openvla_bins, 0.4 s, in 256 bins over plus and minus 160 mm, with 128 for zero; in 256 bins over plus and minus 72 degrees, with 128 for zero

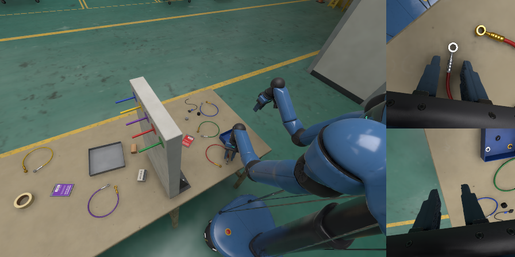R 430 -134 1159, -19 51 84, -84 35 -41, 34. L 235 192 1150, -17 84 52, -96 -27 12, 34. Base. Camera 1022, 8 -63 -78

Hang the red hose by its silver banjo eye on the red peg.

128 128 128 128 128 128 93 127 136 136 128 128 127 92 128 128 128
